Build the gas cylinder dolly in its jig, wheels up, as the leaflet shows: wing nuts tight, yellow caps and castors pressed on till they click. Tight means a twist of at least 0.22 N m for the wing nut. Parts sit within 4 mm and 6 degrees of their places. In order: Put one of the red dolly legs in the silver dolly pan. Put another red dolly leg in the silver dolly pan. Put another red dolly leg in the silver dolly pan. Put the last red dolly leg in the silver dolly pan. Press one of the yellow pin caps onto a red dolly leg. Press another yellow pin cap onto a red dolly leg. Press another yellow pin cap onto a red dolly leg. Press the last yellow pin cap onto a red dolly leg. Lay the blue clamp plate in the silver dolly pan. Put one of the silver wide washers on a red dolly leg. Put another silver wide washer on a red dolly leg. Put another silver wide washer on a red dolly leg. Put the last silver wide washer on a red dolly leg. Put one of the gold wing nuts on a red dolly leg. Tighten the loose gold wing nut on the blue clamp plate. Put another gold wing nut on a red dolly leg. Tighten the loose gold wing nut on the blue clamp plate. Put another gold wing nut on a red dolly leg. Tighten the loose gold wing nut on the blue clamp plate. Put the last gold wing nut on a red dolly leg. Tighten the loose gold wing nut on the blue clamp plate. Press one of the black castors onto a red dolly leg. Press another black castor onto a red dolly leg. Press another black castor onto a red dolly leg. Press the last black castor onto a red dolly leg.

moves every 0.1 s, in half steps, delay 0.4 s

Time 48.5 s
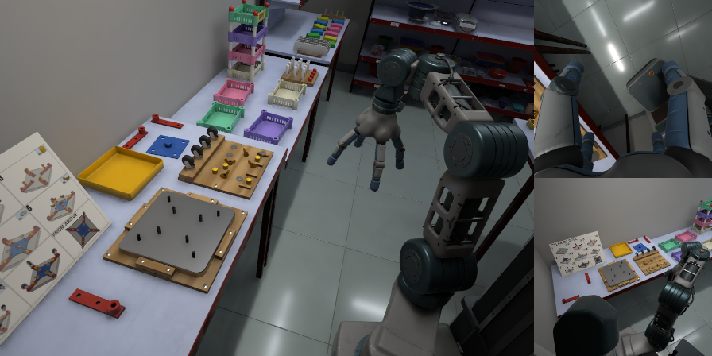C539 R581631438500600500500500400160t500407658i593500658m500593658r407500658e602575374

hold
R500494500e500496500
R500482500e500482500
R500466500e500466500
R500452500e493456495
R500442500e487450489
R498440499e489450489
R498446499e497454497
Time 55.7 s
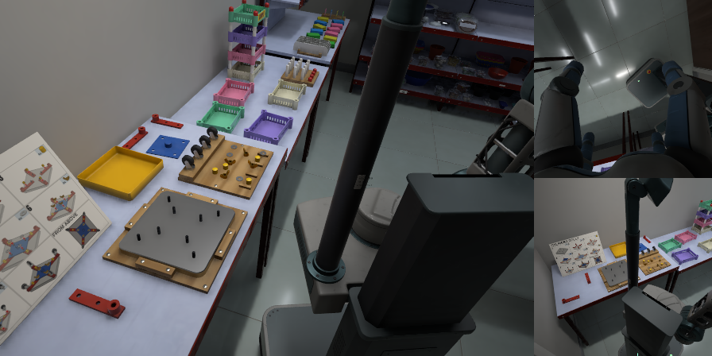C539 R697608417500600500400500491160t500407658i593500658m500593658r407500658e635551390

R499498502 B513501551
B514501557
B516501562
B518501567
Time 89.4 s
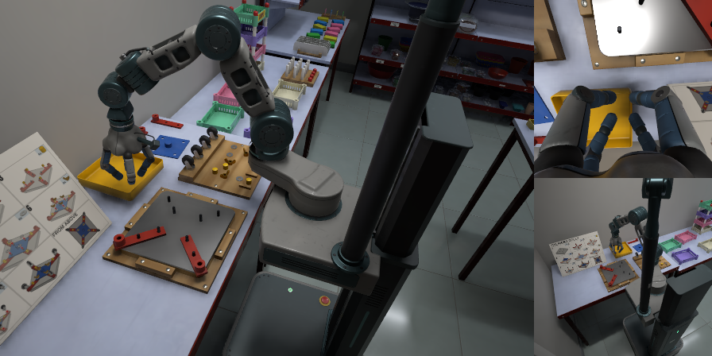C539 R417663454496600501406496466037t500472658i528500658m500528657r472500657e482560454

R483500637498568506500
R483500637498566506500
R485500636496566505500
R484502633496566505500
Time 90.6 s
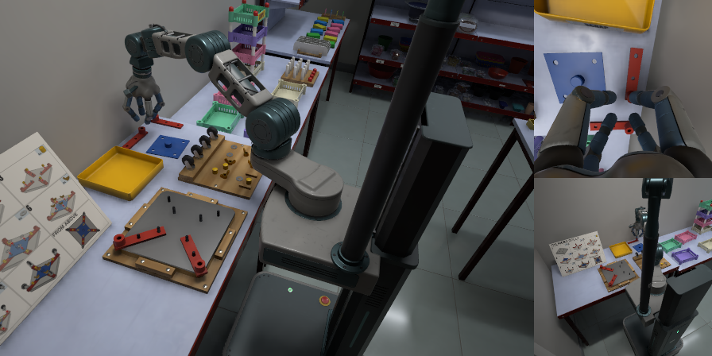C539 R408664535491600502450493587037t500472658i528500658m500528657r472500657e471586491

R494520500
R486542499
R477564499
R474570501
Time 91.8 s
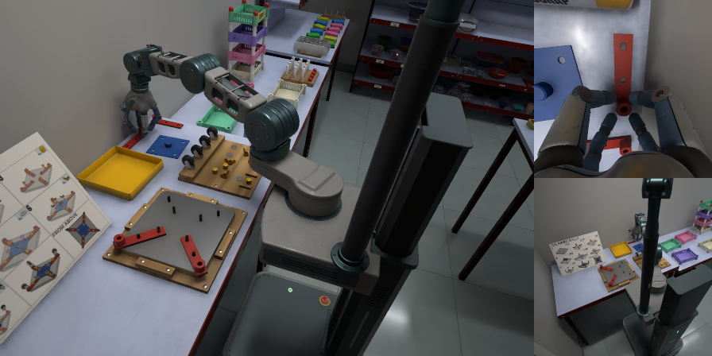C539 R402680538490599503455493589037t500472658i528500658m500528657r472500657e465603494

hold
Rt500506499m500496500
Rt500506499i494500499m500496500r505500500
Rt500506500i494500500m500496500r505500500
Rm500496500r505500500
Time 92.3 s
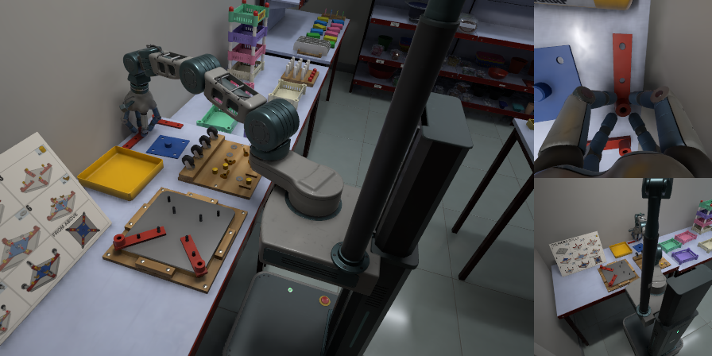C539 R402680538490599503455492589033t500474658i525500658m500527657r474500657e465603494

Rt500501500i499500500m500499500r501500500
Rt500510494i483500491m500484492r516500492
Rt500521487i468500479m500469481r531500480
Rt500527481i459500468m500459470r541500469
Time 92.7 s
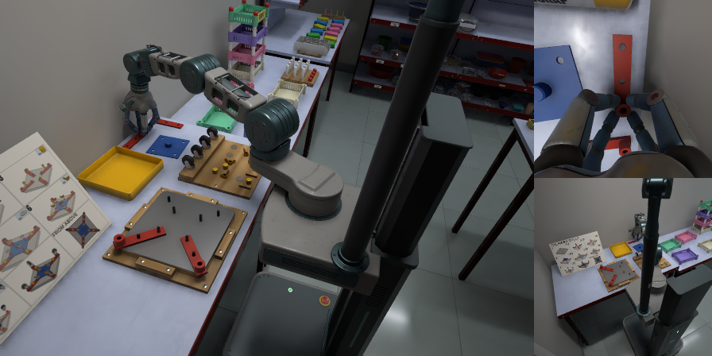C539 R402680538490599503455492589023t500481658i520500658m500523658r478500658e465603494

R503486499t500526483r540500471
R507460498m500461471r539500471
R519436495
R537422487500498500500t500524484
R549430461499490497500e545396479
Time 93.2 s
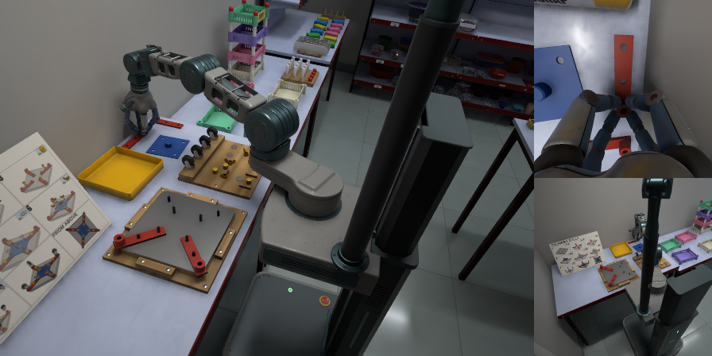C539 R402680538490599503455492589019t500483656i518500657m500521657r481500657e465603494

R555454425500480496500e549394461
R554480394500472496500
R557492376500468496500
R559494371500466496500
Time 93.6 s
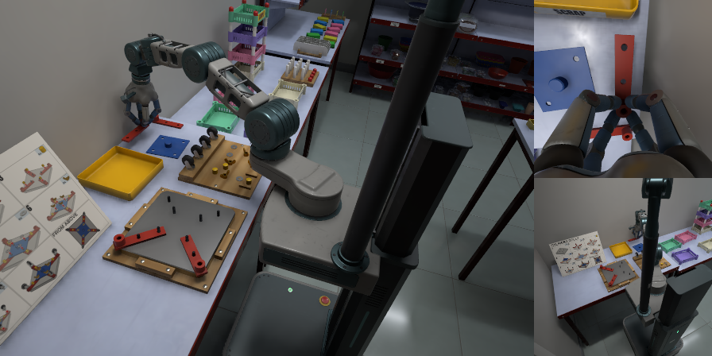C539 R405669537490599504455492589018t500483656i518500657m500521657r481500657e469591492

R561496371498464495500
R561496371498464493500
R560496369498466493500
R560496369498466495500
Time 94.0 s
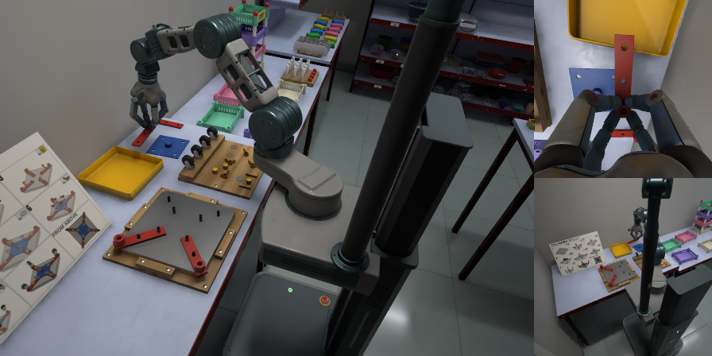C539 R417663518491600503440492579018t500483656i518500657m500520657r481500657e480570482

R560496369498464495500
R559496371498464495500
R557498372498466495500
R547506390497472497500
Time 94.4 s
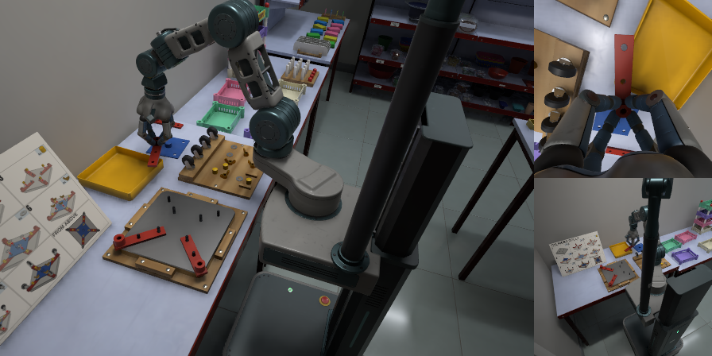C539 R429662492493600502422493562018t500483656i518500657m500520657r481500657e490558468

R531518420496480499500
R516520453496488499500
R506512479
R502504494498498499500
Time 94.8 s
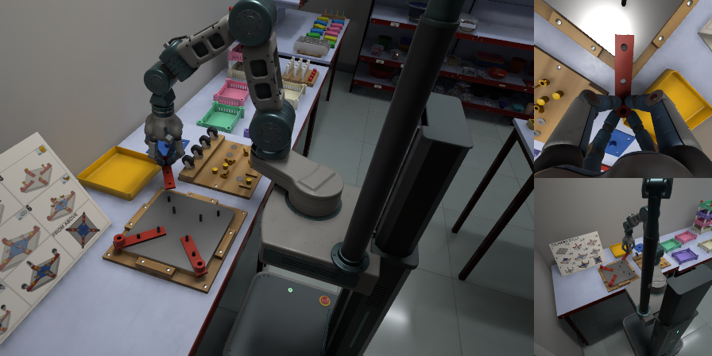C539 R441661465495600500409495540018t500483656i518500657m500520657r481500657e502552457

hold
hold
Rt500524485i460501469r539501471
R496500499
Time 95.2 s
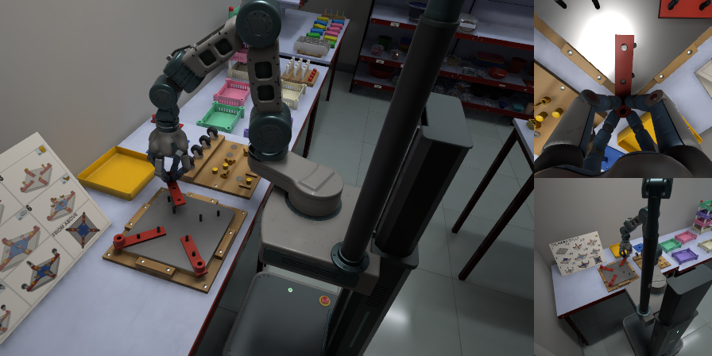C539 R446664453495600498405496531018t500483656i518500657m500520657r481500657e503551453

R493500495499498502500
R490502492
R490502492500498504500
R490502492500498504500
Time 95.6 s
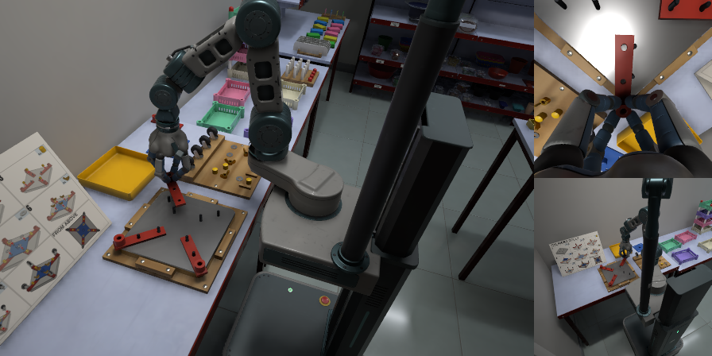C539 R446664453495600498405496531018t500483656i518500657m500520657r481500657e503551453

R492502493
R491502494499498502500
R491502494500498504500
R495504496
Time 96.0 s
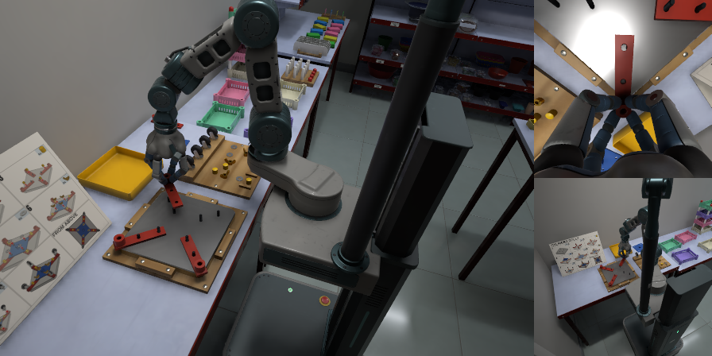C539 R444665452493600498405494529018t500483656i518500657m500520657r481500657e502552453

R499508497
R498512499
R500512500
R502510501
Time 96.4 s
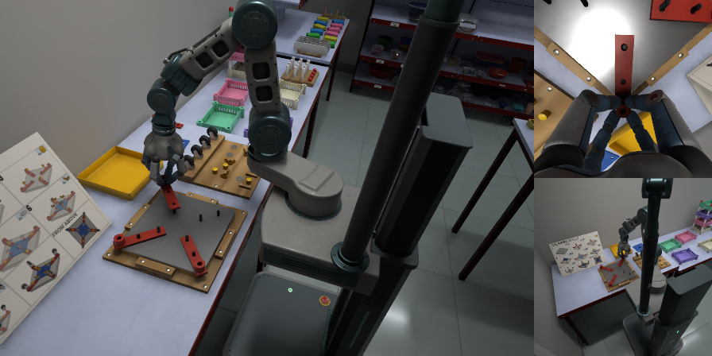C539 R442665451491600498404492528018t500483656i518500657m500520657r481500657e501552452

R500510500
R500512500t500523486i460501469r539501471
R500512500
R500512500i460501469r539501471
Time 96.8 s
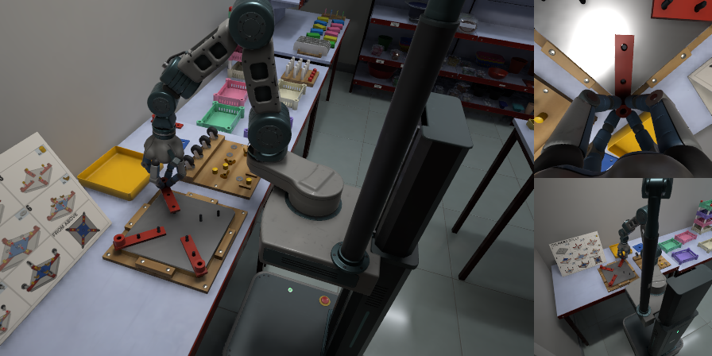C539 R442668451491600498404492528018t500483656i518500657m500520657r481500657e500552452

R500512500i460501469m500461471r539501471
R500512500i460501469r539501471
R500510500i460501469r539501471
R500508500i460501469r539501471
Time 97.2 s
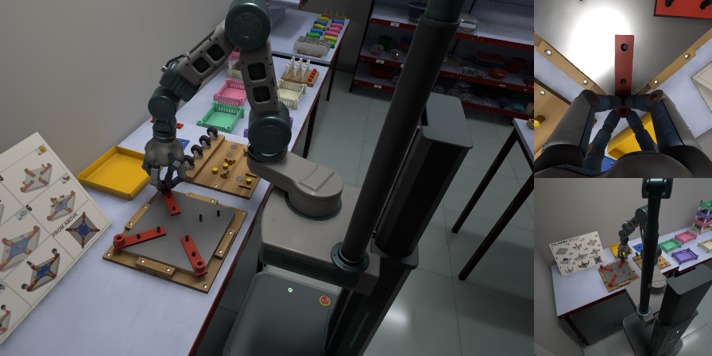C539 R442670451491600498404492528018t500483656i518500657m500520656r481500657e498553452

R500500500i460501468r539501470
Ri460501468r539501470
R500500500i460501468r539501470
Ri460501469r539501471
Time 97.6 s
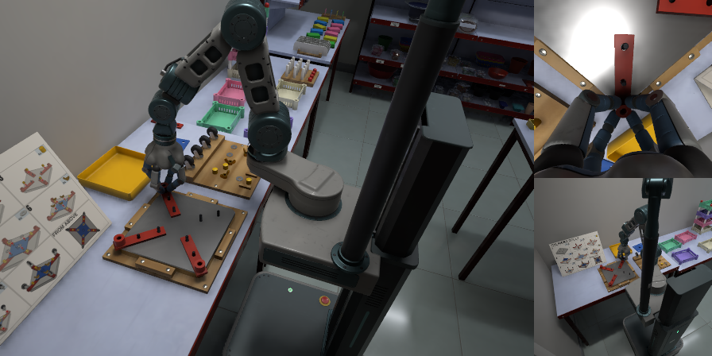C539 R442672451491600498404492528018t500483656i518500657m500520656r481500657e496553452

Ri460501469r539501471
Ri460501469r539502471
Rt500522487i462501470m500462472r538502472
Rt500511494i480501488m500480489r520501489
Rt500499500i501500500m500501500r499500500
R502498501t500498500i502500500m500502500r498500500
R502496501t500496500i504500500m500504500r496500500
R502484501t500488500i513500500m500511500r489500500
R502464501501500498500t500484501i516500500m500515500r485500500
R514436501501500496500t500488501i512500500m500509500r489500500
